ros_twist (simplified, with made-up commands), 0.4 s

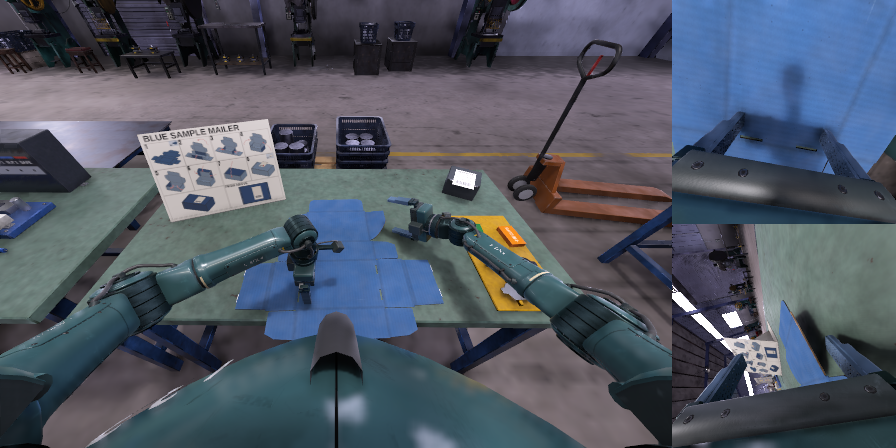R 643 -192 75, 65 68 -33, -22 -25 -94, 110. L 435 78 15, 0 0 -100, -100 -2 0, 104. Base. Head 0 46. Camera 108 0 586, 70 0 -72, 0 -100 0

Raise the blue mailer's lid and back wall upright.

right_twist: {linear: {x: 0.046, y: 0.147, z: -0.012}, angular: {x: 0.00, y: 0.00, z: 0.02}}
right_gripper: {position: 0.110}
left_twist: {linear: {x: 0.000, y: 0.000, z: 0.000}, angular: {x: 0.00, y: 0.00, z: 0.00}}
left_gripper: {position: 0.104}
cmd_vel: {linear: {x: 0.000, y: 0.000}, angular: {z: 0.000}}
head: {pan: 0.00, tilt: 0.00}
